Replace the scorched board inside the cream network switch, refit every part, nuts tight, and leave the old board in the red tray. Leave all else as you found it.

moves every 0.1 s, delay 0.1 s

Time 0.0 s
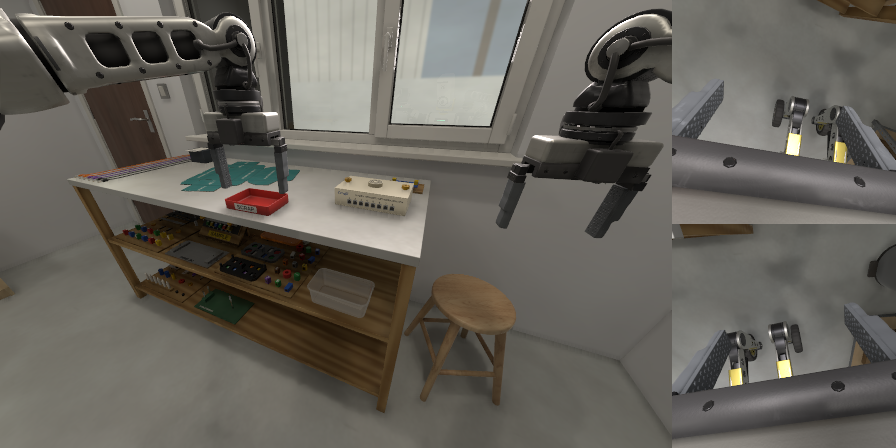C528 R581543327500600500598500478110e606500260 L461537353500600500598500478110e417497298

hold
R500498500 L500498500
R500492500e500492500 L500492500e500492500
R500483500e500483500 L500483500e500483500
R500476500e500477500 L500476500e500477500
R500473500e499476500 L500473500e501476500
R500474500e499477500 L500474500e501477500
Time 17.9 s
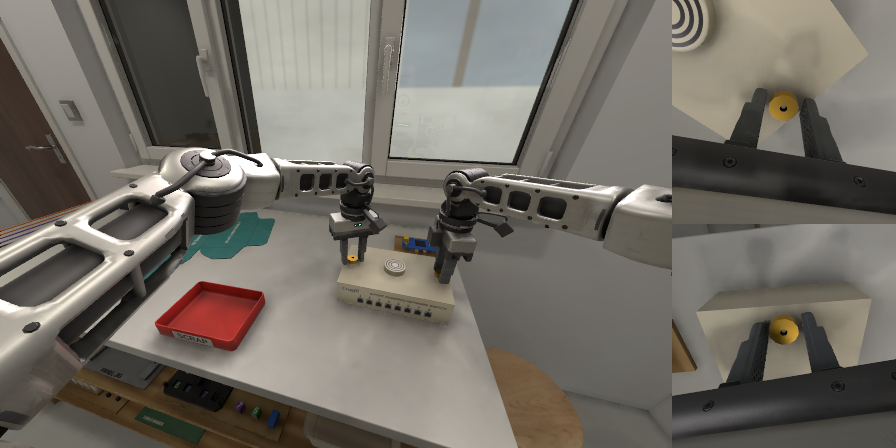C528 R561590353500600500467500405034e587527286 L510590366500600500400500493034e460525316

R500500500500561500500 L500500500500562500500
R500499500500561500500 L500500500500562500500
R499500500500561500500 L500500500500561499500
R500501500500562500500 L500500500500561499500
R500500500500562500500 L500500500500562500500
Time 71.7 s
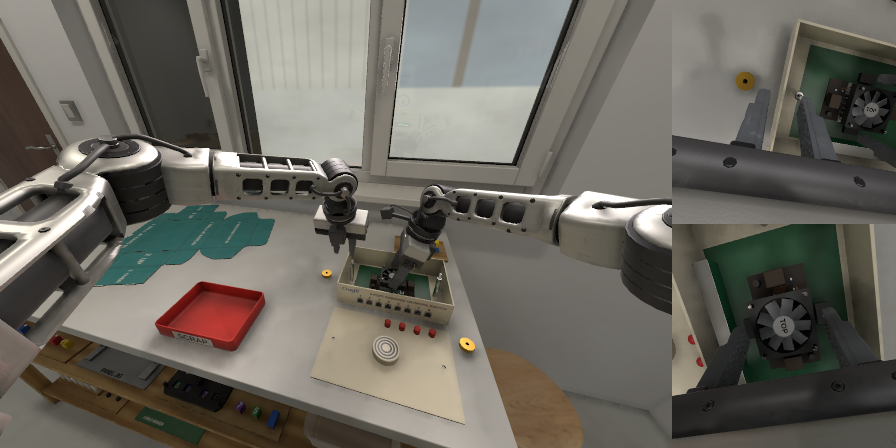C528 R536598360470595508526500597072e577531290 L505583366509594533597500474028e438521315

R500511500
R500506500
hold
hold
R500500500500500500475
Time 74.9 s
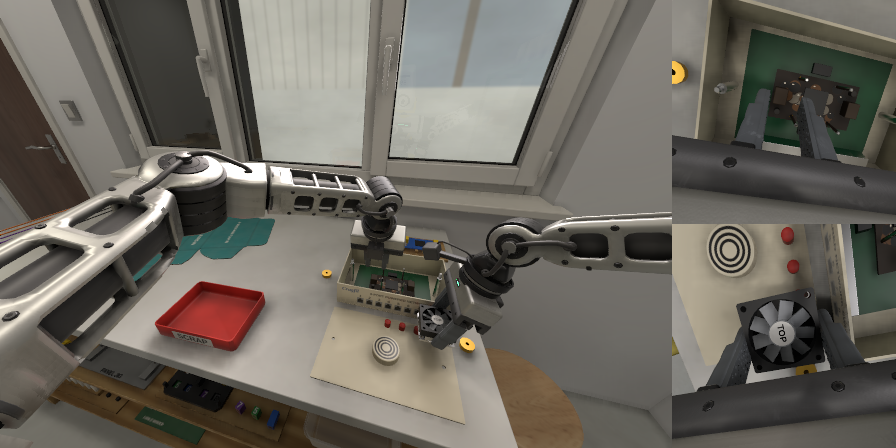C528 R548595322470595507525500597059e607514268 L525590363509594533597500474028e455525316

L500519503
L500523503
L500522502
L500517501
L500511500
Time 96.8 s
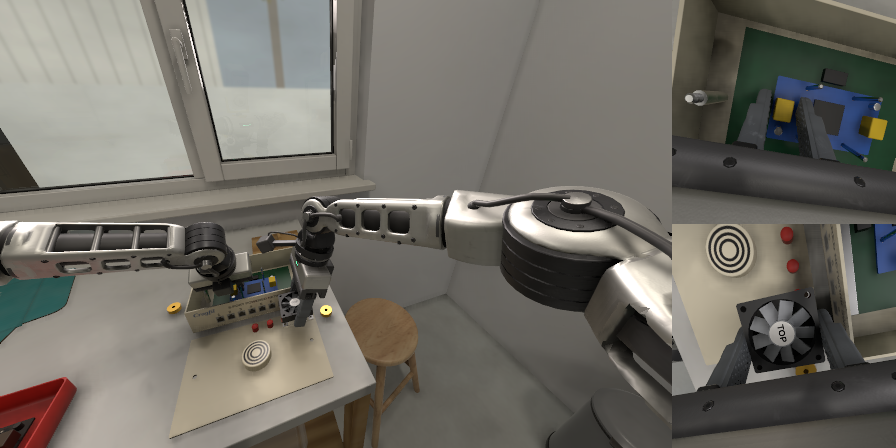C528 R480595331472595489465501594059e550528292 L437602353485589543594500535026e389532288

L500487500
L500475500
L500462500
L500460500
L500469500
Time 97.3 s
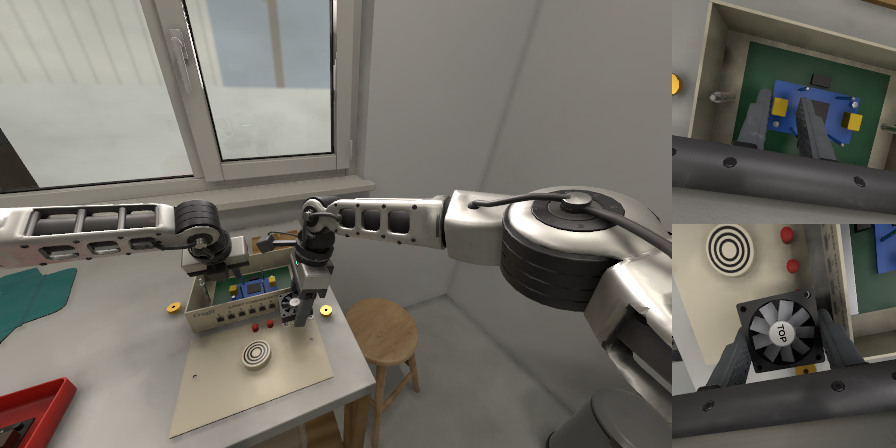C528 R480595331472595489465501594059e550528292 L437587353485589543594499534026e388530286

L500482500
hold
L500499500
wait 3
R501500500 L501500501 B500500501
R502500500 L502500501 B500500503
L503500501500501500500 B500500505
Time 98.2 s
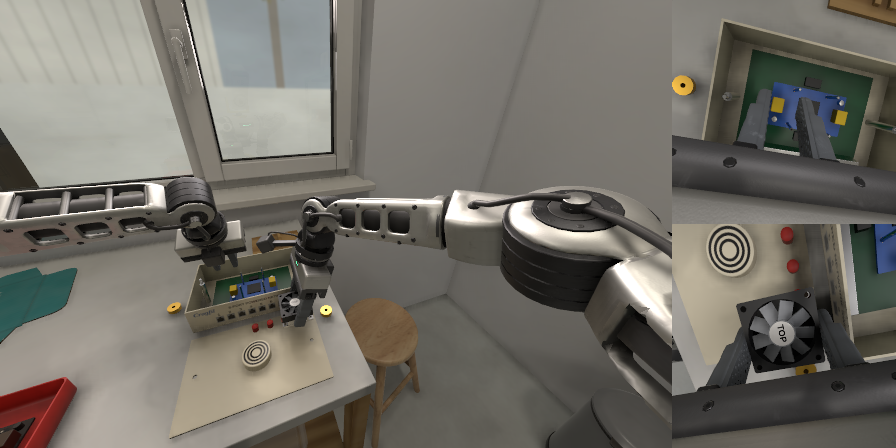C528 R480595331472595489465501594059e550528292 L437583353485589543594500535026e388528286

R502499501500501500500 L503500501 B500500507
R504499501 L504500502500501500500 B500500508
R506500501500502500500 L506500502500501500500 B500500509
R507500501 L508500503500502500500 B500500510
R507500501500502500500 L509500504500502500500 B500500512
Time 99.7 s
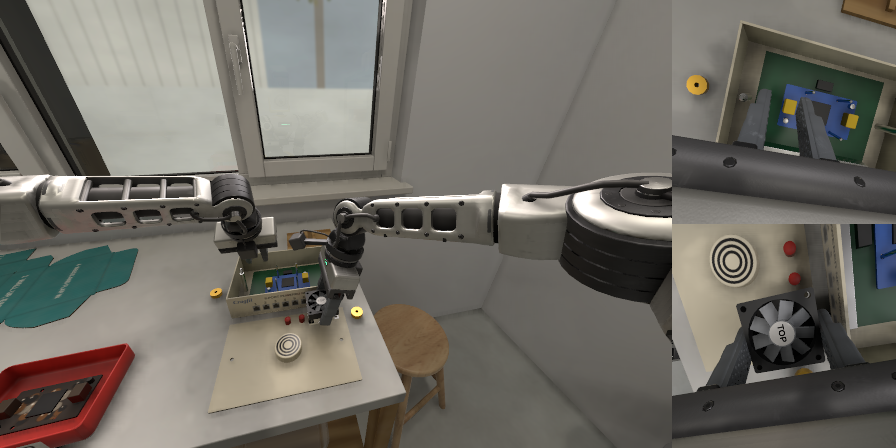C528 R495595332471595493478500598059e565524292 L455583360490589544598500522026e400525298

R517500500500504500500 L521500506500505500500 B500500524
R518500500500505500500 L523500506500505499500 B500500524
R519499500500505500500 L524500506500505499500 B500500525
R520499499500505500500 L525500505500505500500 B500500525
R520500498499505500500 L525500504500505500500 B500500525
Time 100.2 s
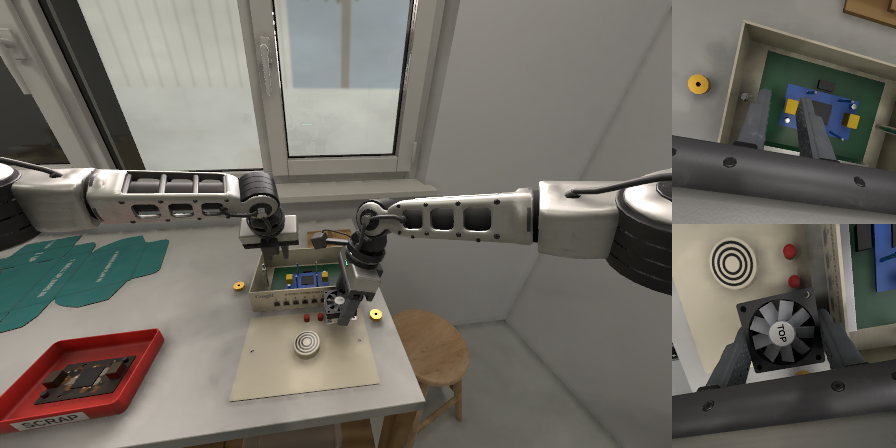C528 R504595332470595496486500599059e573522290 L467583363494589545599500514026e408524304

R520500498499505500500 L526500504500505500500e519495510 B500500525
R520500498500505500500 L526500504500505500500 B500500525
R520499498500505500500 L525499504501505500500 B500500525
R520500497500505500500 L526500503500505500500 B500500525
R519500497500505500500 L526500503500505500500 B500500525
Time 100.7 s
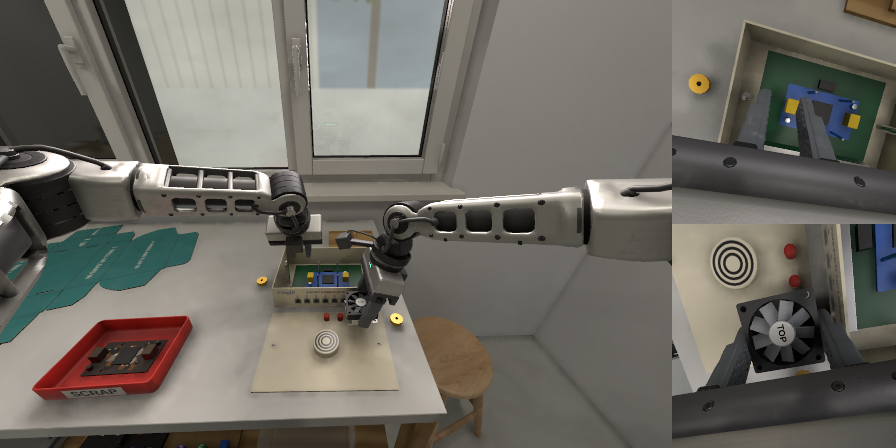C528 R515595331470595498496501600059e583520287 L481583365498589546600500504026e418523309

R519500496500505500500 L526500502500505500500 B500500524
R519499496500505500500 L525500501500505500500 B500500523
R519499496500505500500 L525500501500505500500 B500500523
R519500496500504500500 L525499501500505500500 B500500522
R518500495500504500500 L524500500500505500500 B500500522
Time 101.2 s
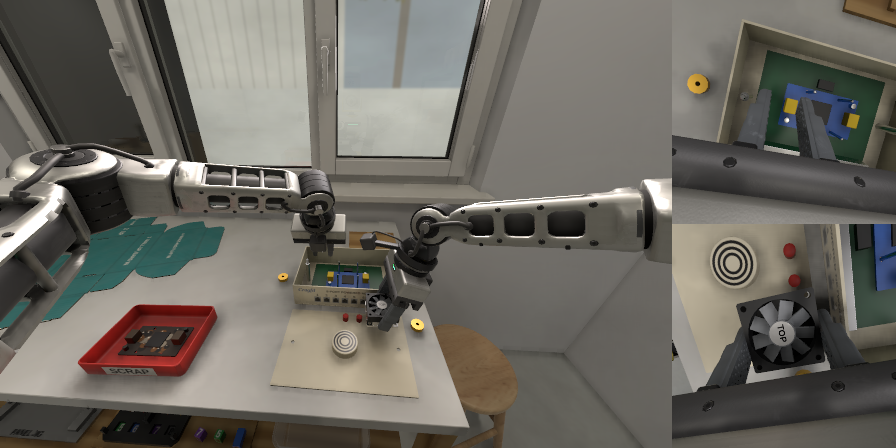C528 R525595330469595501505501600059e591518282 L495583366502589545600500495026e428523313

R517499495500505500500 L523500499500505500500 B500500521
R517499495500505500500 L522500499500504499500 B500500520
R516500495500504500500 L522500499500504499500 B500500518
R516500495500504500500 L521500499500504500500 B500500517
R514500495500504500500 L520500499501504500500 B500500516
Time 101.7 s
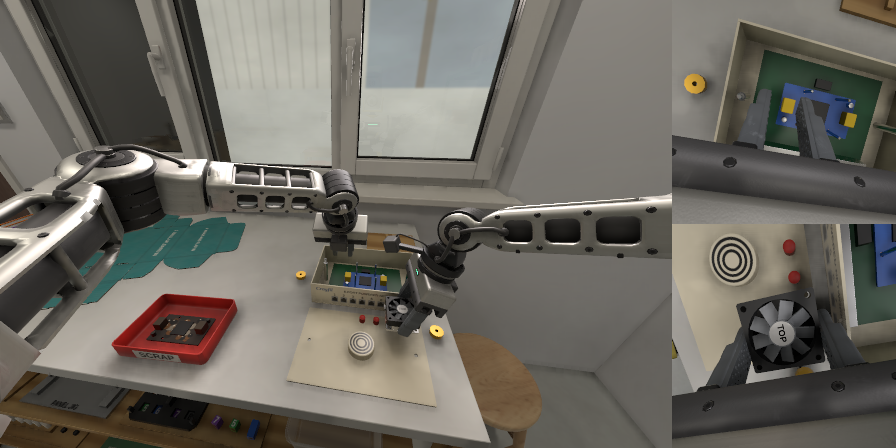C528 R534595327470595504513500599059e598517277 L507583366506589545599499487026e437524315

R513500495500503500500 L518500498501504500500 B500500515
R512500495499503500500 L516500498500503500500 B500500514
R511499496499503500500 L516500498500503500500 B500500512
R510499496500503500500 L515500498500503500500 B500500510
R509500496 L513500499500503500500 B500500509
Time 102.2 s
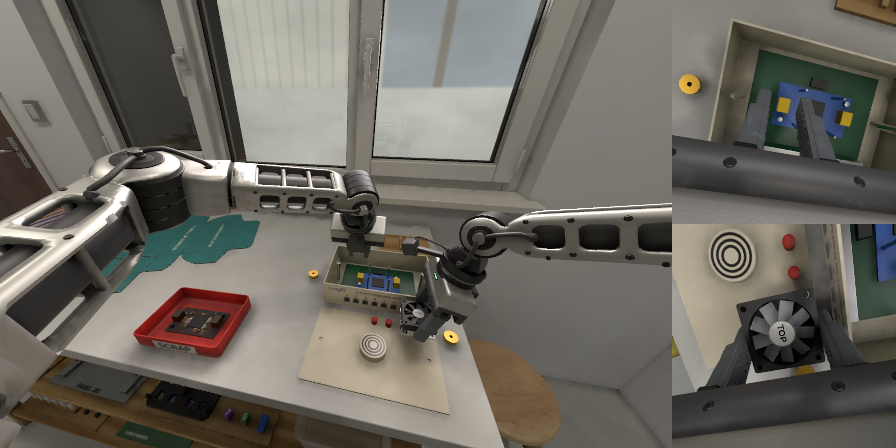C528 R541595325470595505519501598059e603516273 L516583366509589545598500481026e444525316

R509500497500502500500 L511500499 B500500508
R507500497500502499500 L509500499500502500500 B500500506
R506500497500502499500 L508500498 B500500505
R505500498 L507499499500501500500
R504499499500501501500 L505499500500501500500
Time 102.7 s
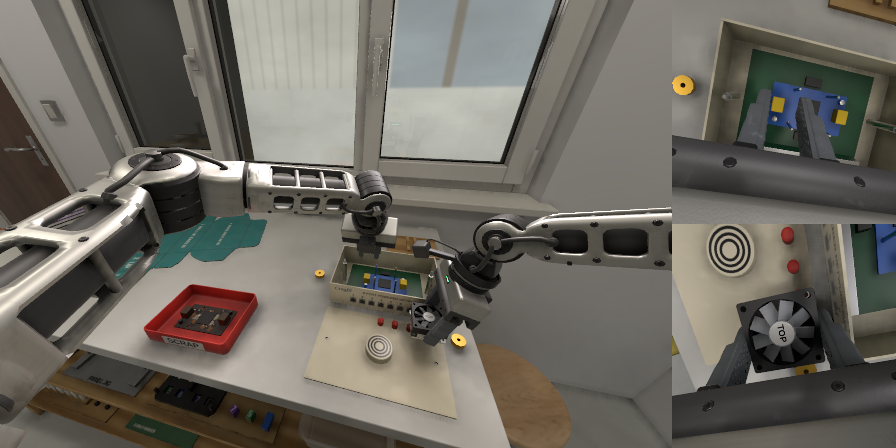C528 R545595323471595506523500597059e606515270 L521583365510589544597500477026e448525317

R503499499 L504500499
R502499499500501500500 L503500499
R501500499
hold
L500500500
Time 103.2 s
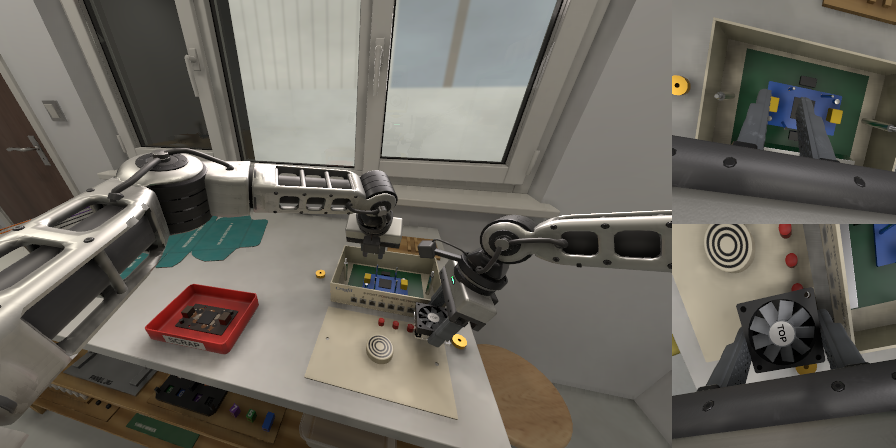C528 R546595323471595507524501597059e607515269 L523583365511589544597500476026e449525317

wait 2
L498500499498492496497
L496500498495482491497
L493500497492469484500
L490501496489459479500
L489501496487453478500
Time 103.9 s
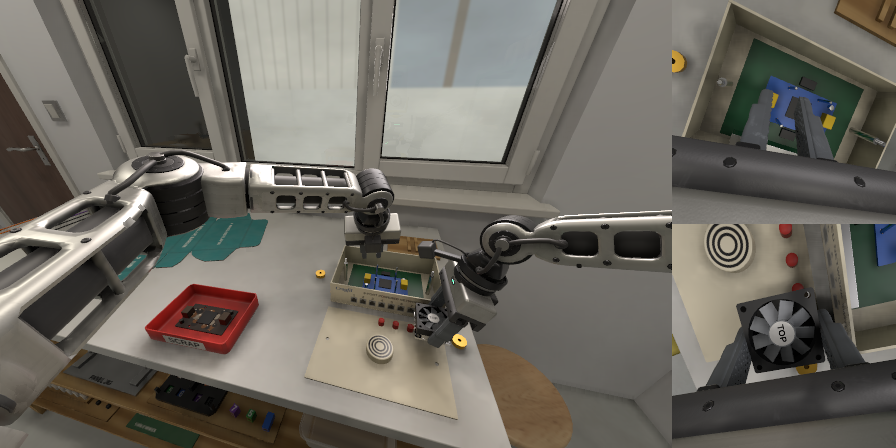C528 R546595323471595507524501597059e607515269 L521583364512591540598482510023e446527317

R500499500 L489501496486451478500
R500495500 L489500496486450479500
R500489500 L489500496485449480500
R500482500 L489500496485449482500
R499478502 L489500496484449483500
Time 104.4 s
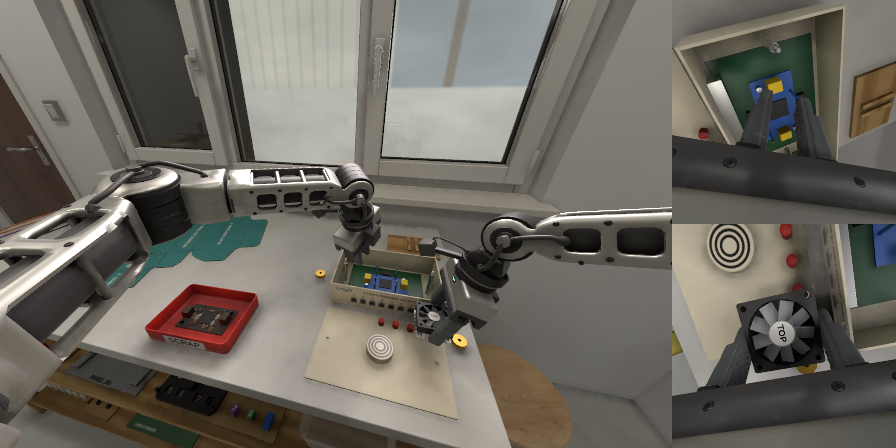C528 R546592323471595507524501597059e607513268 L515583362517594530539466586023e439530317

R497480508 L489500495484449484500e490501499
R494485515 L489501495484449485500
R492493523 L490500496484448486500
R490498529500499500500 L489500496483448487500
R487500534 L489500496482448489500
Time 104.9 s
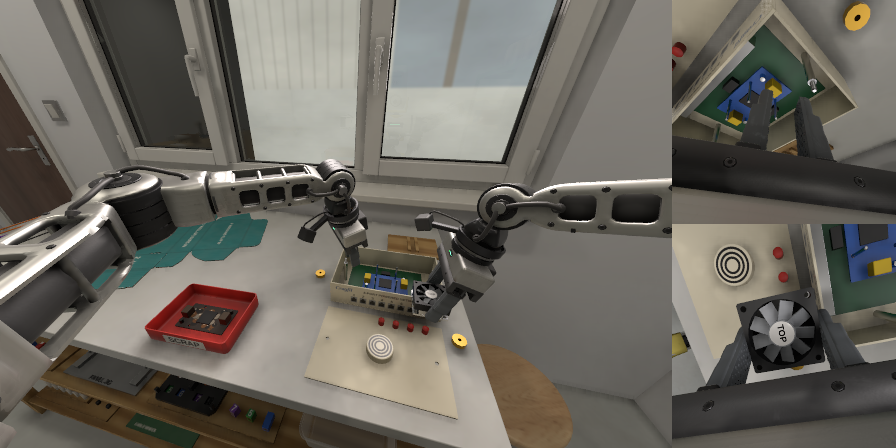C528 R543584330471595506524501597059e601513273 L509583359521596519445495584023e433532316

R486500537 L489501495481448490500
R486500537 L489500496481448491500
R487500537501499500500 L489500496481448492500
R487500536 L489500495481448494500
R488500534 L489500495480448495500
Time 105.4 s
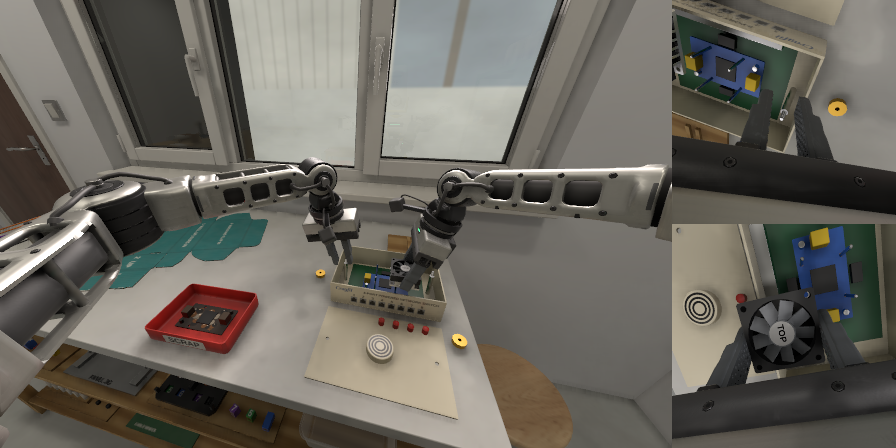C528 R536584349470595506522501598059e585520285 L503583357525597508403525501023e428534315

R491501528 L489499496480448496500e491496497
R493503521501500500500 L489499496479448497500e491497497
R496508513 L490499496479449498500e493499498
R499510506 L490501496480451499500
R501509502 L491500497484461501500
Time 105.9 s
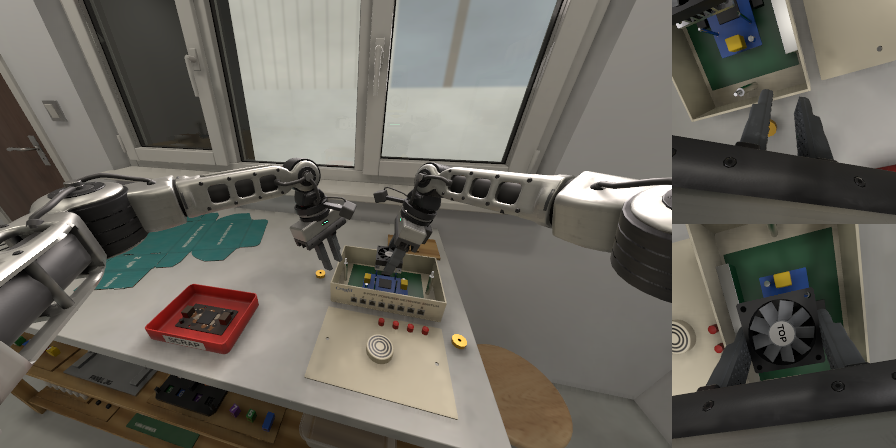C528 R532587360470595506521500598059e574526290 L498584354529596497448513416023e423534313

L495499497489474501500
R500501500 L497499499494487500500
hold
L500500500
hold
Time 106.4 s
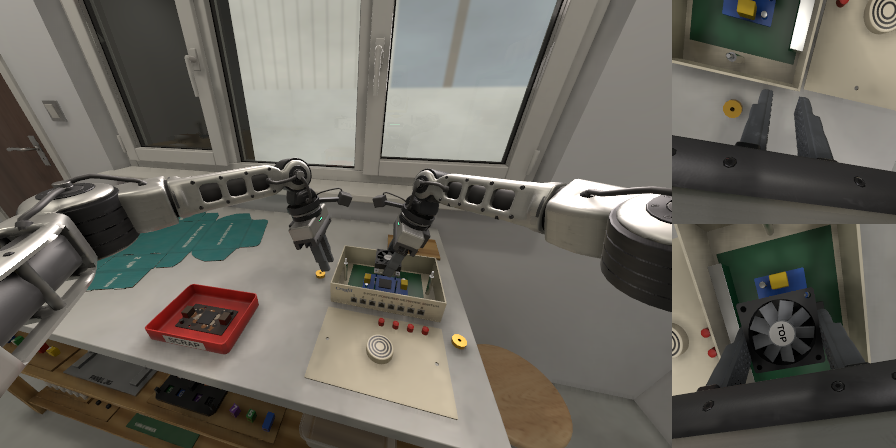C528 R532589361470595507522500598059e573527290 L495583353530595493478500402023e422533313

hold
hold
R500504500
R500509500
R500511500
R500509500
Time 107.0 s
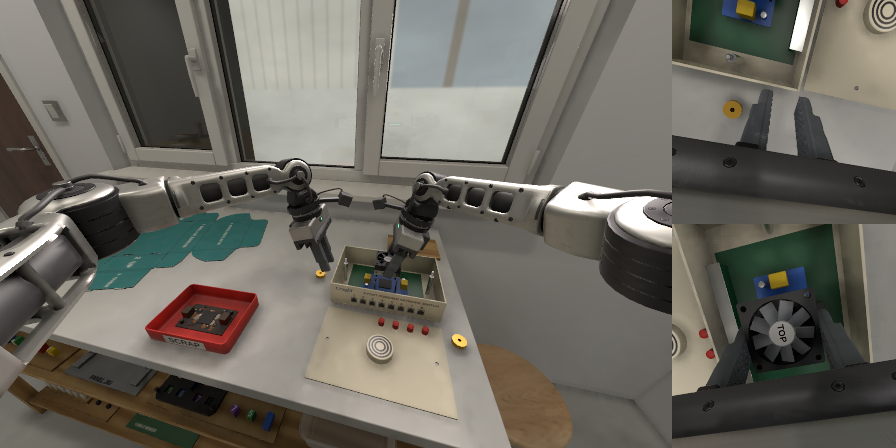C528 R532591361470595506522500598059e573529290 L496583353530595493478500402023e422533313

R501507500
R501506500
R500504500
hold
hold
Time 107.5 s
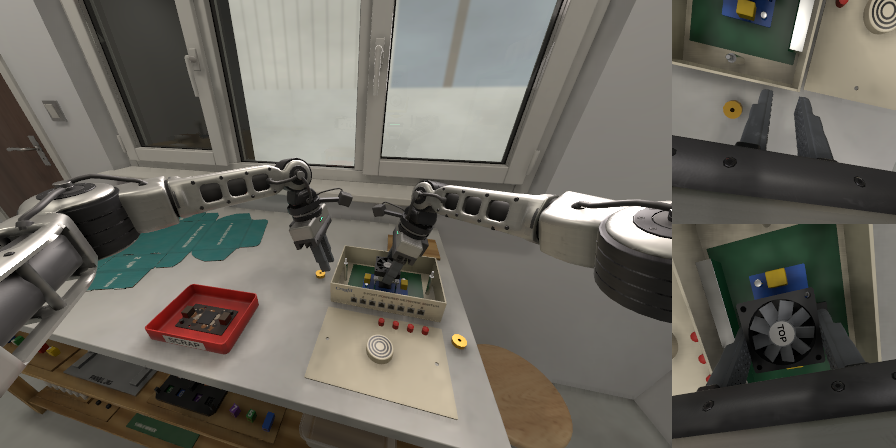C528 R532595361470595506522500598059e573530291 L496583353530595493478500402023e422533313

hold
R500506500
R500513500
R500518500
R500516500
R500511500
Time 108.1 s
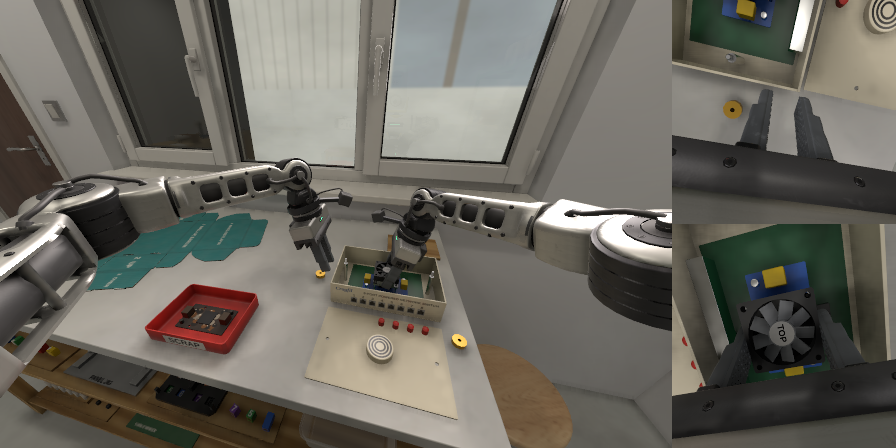C528 R532600361470595506522500598059e573534291 L496583353530595493478500402023e422533313

R500505500
hold
hold
R500500500499501500511
hold
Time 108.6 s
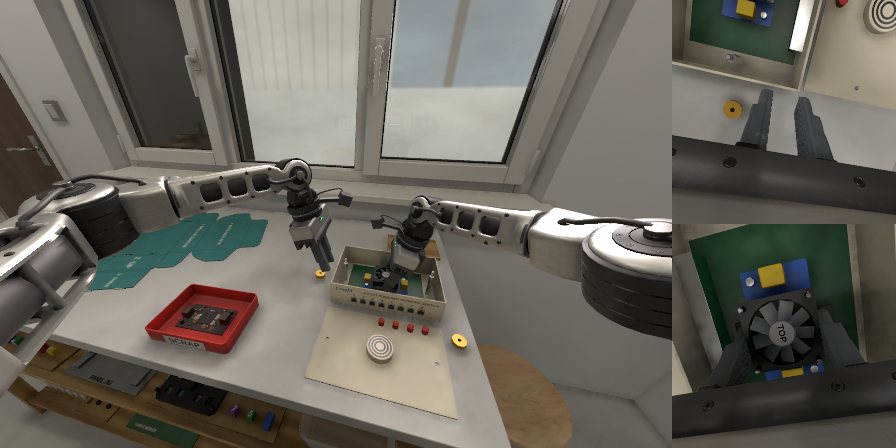C528 R532602361470595506522500598062e572535291 L496583353530595493478500402023e422533313

R500501500500500500500
hold
R501499500
R500490500
R500480499 L501500499
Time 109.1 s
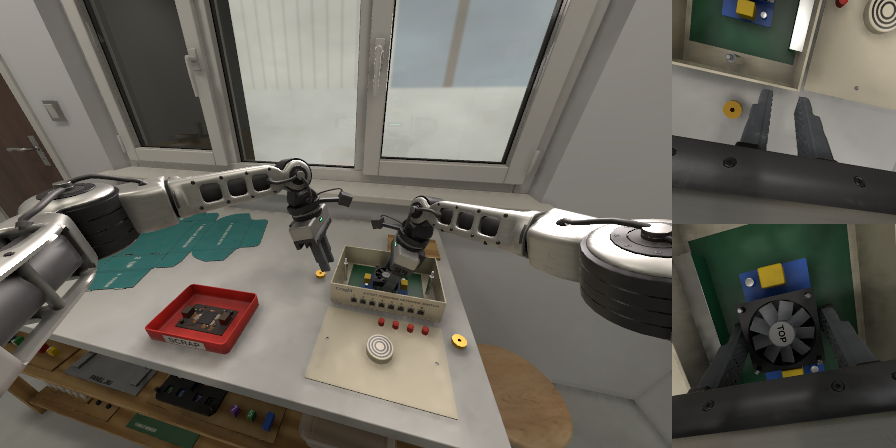C528 R532602361470595506522500598070e573534291 L496583353530595493478500402023e422533313

R500470499 L507500494
R501465496 L516500488
R504472486 L528500480
R507484473500500500460 L538500473
R511494460500500501460 L544500468
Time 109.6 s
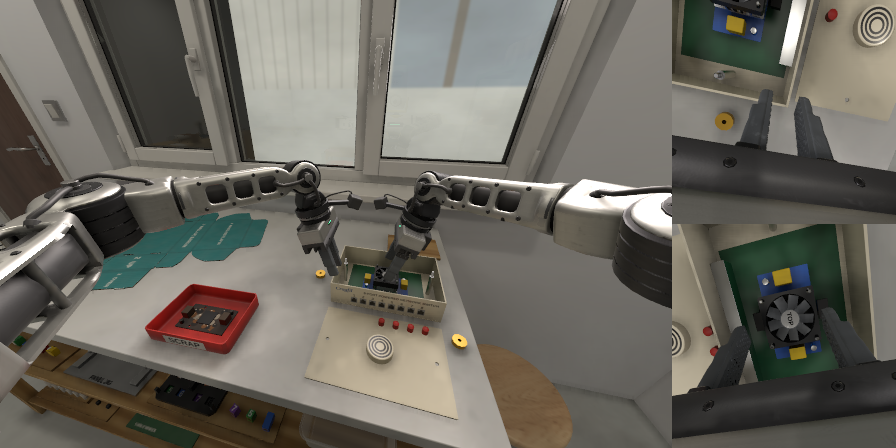C528 R533588357471595506522500598070e581523287 L505583347530595493478500402023e427533314

R512498451500500501460 L544500468
R512500450500500500490e538479472 L538503472
R510503454e530484475 L530509477
R507514466e521495483 L519522486
R505524478e512503492 L509532494
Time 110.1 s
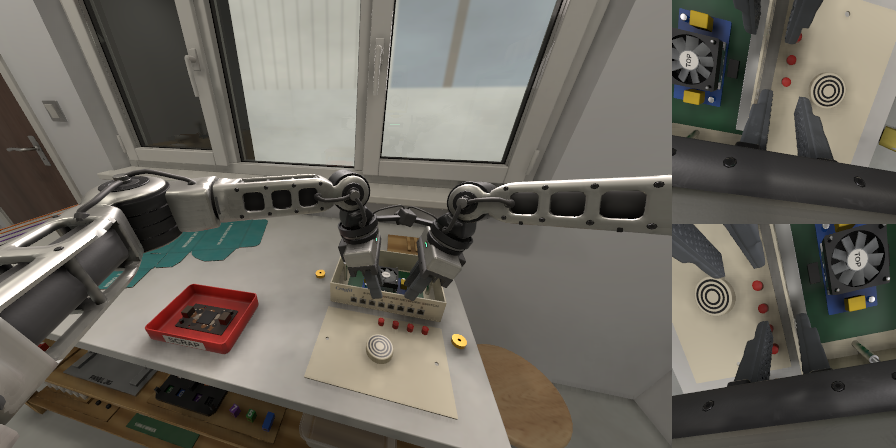C528 R539588333470595508523499597024e600515275 L524586333530595494478500402023e439534317

R502527490 L502532499
R500523497 L500524500
R500514499 L500513500
L500505500
R500500500
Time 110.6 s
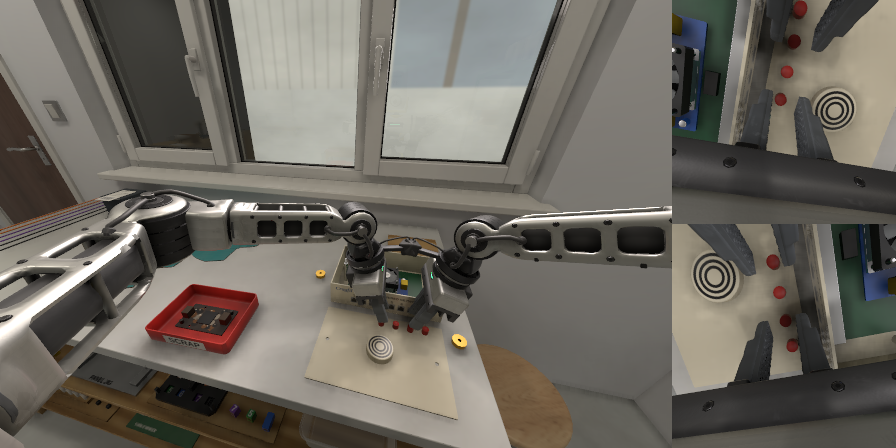C528 R540598329470595507522500597024e601518275 L525598332530595493478500402023e439539317

L500500500
R499501500 L500500500
R499505500500500501500 L499505501
R499511501 L498511501500501500500
R500515501 L498515502
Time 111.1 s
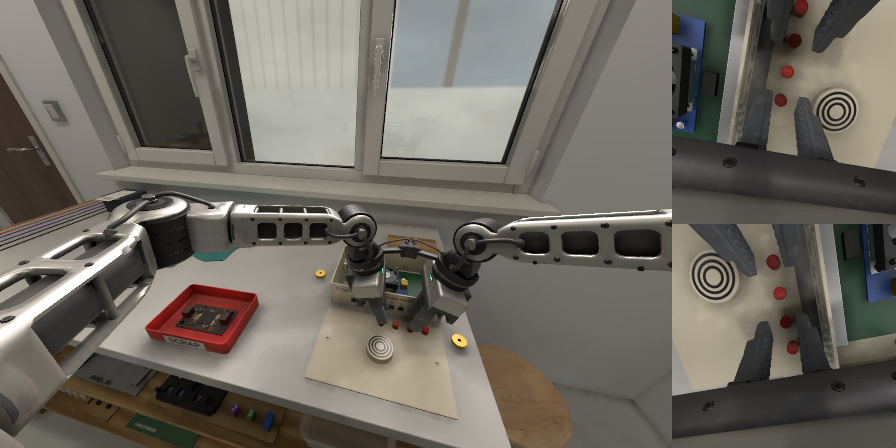C528 R540601329469595507522500597024e601519276 L525601332530595493478500403023e439540317

R500515500 L499514501
R500510500 L500510500
L500505500
R500501500
L500500500
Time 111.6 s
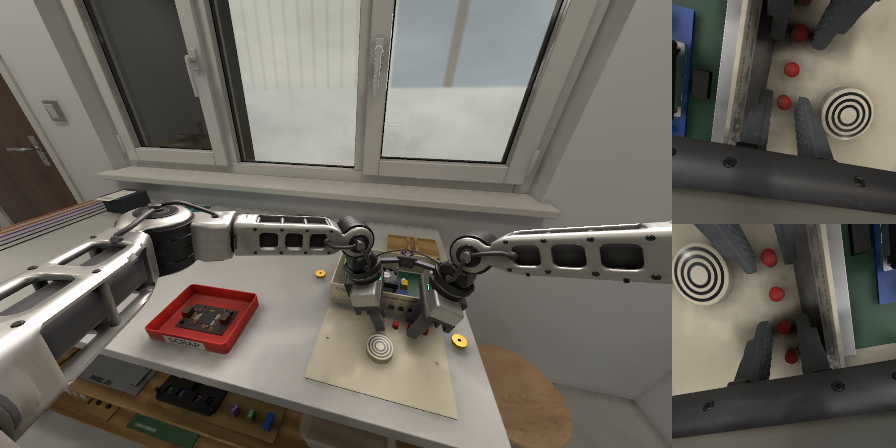C528 R540605329469595507522500597024e600522277 L525605333530595493477500403023e440542317

R500500500500500500476 L500500500500500500477
hold
hold
hold
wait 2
R500494500 L500492500
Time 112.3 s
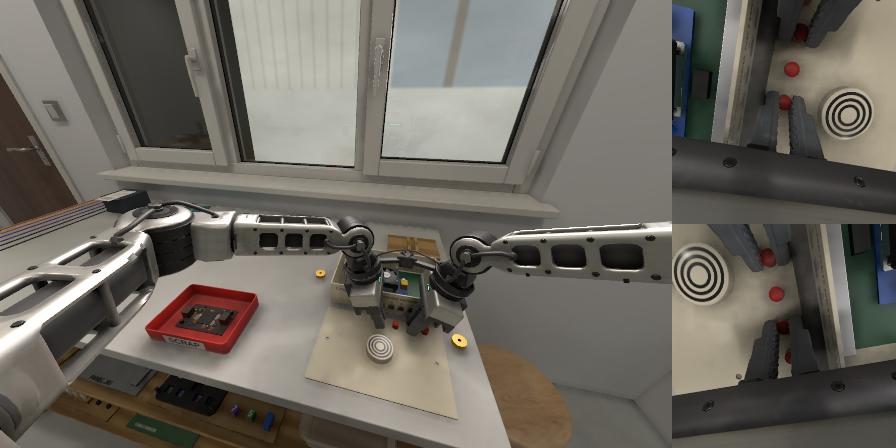C528 R540605329469595507522500597012e600522277 L525605333530595493477500403012e440543317

R500486500 L500482500
R500474500 L500469500
R500467500 L500462501
R500466503 L501464508
R499471506 L501473517
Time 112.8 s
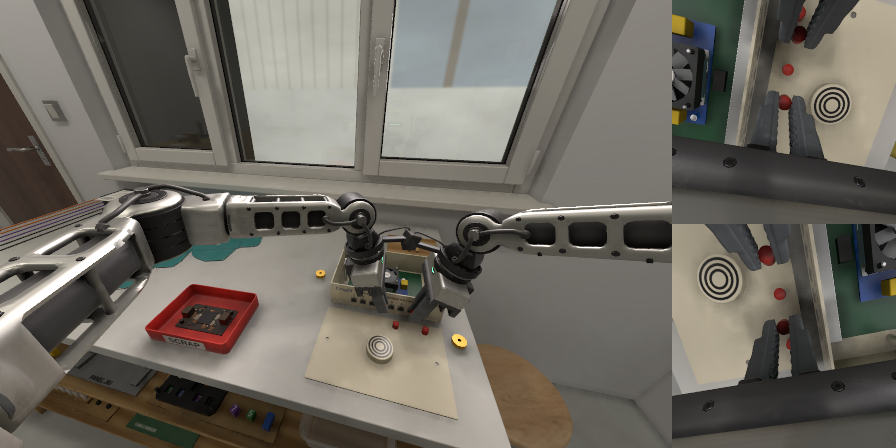C528 R540592330469595507522500597012e601515274 L525590334530595493477500403012e439535317

R498481516 L503485530
R496489526 L504495541
R495497535 L504501548
R495499540 L504501550
R496501536 L504501547
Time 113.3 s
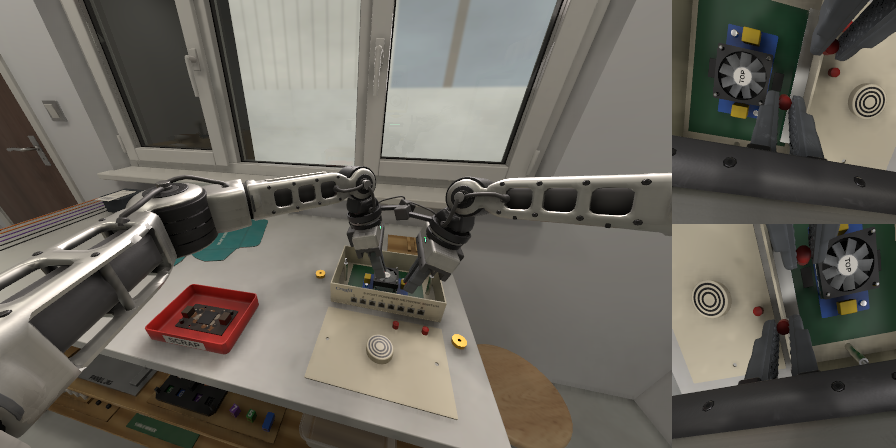C528 R538586344469595506522501597012e592518281 L526586355530595492477499403012e451535317

R497502529 L503502540
R498506519 L502506527
R499510511 L501510515
R500509504 L501509507
L500505503
